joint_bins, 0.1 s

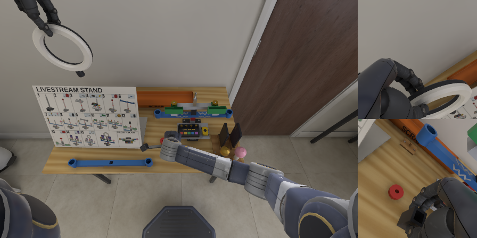R joints 8 30 -80 75 -6 -69 75, 446 46 77, 0 -1 -100, 100 1 0, 20, tips 15 28 124, 24 63 126, 6 63 125, -10 42 56, -22 42 51. L joints 55 98 -52 71 74 -92 14, 577 364 577, 0 0 -100, -100 -1 0, 16, tips 15 -30 125, 24 -61 126, 6 -62 125, -10 -43 56, -22 -42 51. Torso joints 713. Base. Head 0 55. Camera 106 2 803, 57 0 -82, 0 -100 0

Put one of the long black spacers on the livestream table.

126 127 128 121 126 134 131 15 128 128 128 128 128 128 128 128 128 128 128 128 128 128 128 128 128 128 128 128 128 128 3 128 128 128 128 128 128 128 128 128 128 128 128 128 128 128 128 128 128 128 128 128
